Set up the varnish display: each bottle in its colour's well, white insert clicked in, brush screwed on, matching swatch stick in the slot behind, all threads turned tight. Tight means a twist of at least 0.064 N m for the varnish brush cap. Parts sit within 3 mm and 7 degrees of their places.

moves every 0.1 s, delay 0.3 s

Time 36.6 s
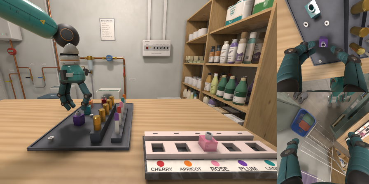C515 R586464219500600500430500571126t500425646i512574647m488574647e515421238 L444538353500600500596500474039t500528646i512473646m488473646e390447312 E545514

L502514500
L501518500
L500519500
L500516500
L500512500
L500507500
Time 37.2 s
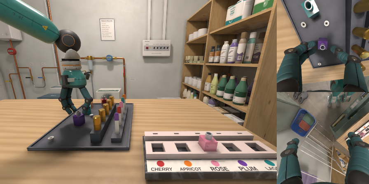C515 R586464219500600500430500571126t500425646i512574647m488574647e515421238 L445544353500600500596500474039t500528646i512473646m488473646e391449315 E545514

L500502500500500501500
L500500500
Lt500495500i500504500m500504500
Lt500494500i500505500m500505500
hold
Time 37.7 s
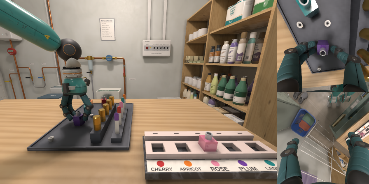C515 R586464219500600500430500571126t500425646i512574647m488574647e515421238 L445548353500600500597500474039t500528646i512473646m488473646e392451316 E545514

Lt500494500i500505500m500505500
Lt500494500i500505500m500505500
Lt500494500m500505500
Lt500497499i500501500m500501500
Lt500493497i500505498m500505498
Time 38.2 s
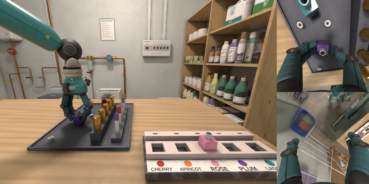C515 R586464219500600500430500571126t500425646i512574647m488574647e515421238 L445548353500600500597500474026t500522646i512478646m488478647e392451316 E545514

Lt500488495i500509497m500509497
Lt500486494i500510496m500510496
L500499500i500511497m500511497
L500493500t500487495
L500487500
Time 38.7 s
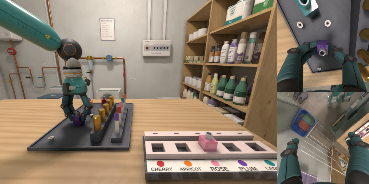C515 R586464219500600500430500571126t500425646i512574647m488574647e515421238 L445548353500600500597500474023t500519645i512479646m488479646e392451316 E545514

L500482500
L500480500
L501481500
L501484500
L500490500
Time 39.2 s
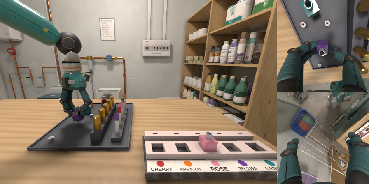C515 R586464219500600500430500571126t500425646i512574647m488574647e515421238 L445540353500600500596500474023t500519645i512479647m488479647e391448314 E545514

hold
hold
hold
L501489500
L504477499
L513470496500504499500
